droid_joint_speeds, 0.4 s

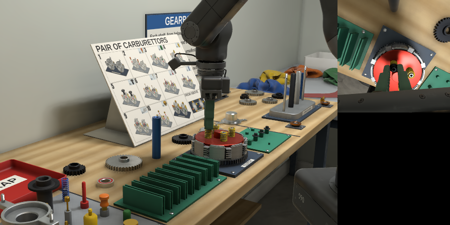R joints 41 32 105 0 43 -32, 316 -307 92, 0 0 -100, -15 -99 0, 14. Torso joints 499. Base. Camera 544 720 394, -12 -96 -26, -99 12 1

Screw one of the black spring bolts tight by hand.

[-0.01, 0.01, 0.00, -0.02, 0.00, -2.21, 0.87, 0.000, 0.000, 0.000, 0.000]
